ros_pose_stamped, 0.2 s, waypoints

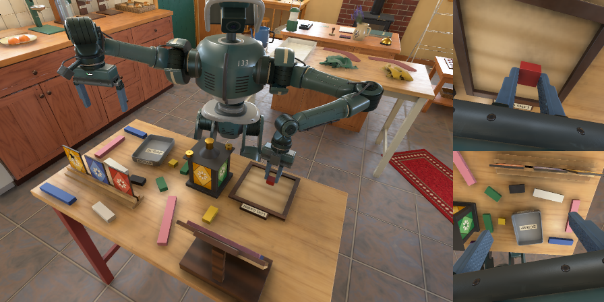R 440 -320 1121, 0 0 -100, 0 -100 0, 110. L 388 221 858, 20 -7 -98, 31 95 0, 28. Base. Camera 1040 135 1510, -76 -10 -64, -16 99 3
right_pose: {position: {x: 0.4400, y: -0.3204, z: 1.1209}, orientation: {x: -1.000, y: 0.000, z: 0.000, w: 0.000}}
right_gripper: {position: 0.1100}
left_pose: {position: {x: 0.3881, y: 0.2210, z: 0.8585}, orientation: {x: 0.156, y: 0.982, z: -0.019, w: 0.106}}
left_gripper: {position: 0.0282}
base: {forward: 0.0000, left: 0.0000, turn_left: 0.000}

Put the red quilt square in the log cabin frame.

right_pose: {position: {x: 0.4398, y: -0.3204, z: 1.1209}, orientation: {x: -1.000, y: 0.000, z: 0.000, w: 0.000}}
left_pose: {position: {x: 0.3889, y: 0.2215, z: 0.8571}, orientation: {x: 0.154, y: 0.982, z: -0.018, w: 0.109}}
left_gripper: {position: 0.0006}
